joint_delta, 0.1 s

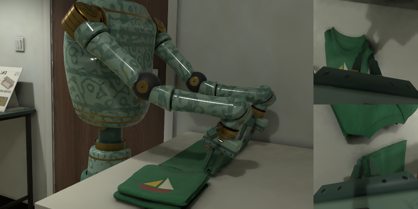R joints 49 -6 -11 41 139 133 54, 494 -143 808, -35 0 -94, -94 0 35, 21. L joints 46 -1 12 47 41 -138 134, 489 285 807, -35 0 -94, 94 0 -35, 21. Torso joints 380. Base. Camera 839 -1151 1165, -47 87 -15, 88 48 3

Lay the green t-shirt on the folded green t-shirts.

R489501500531495497503500 L495501495518499511493500 B500500500
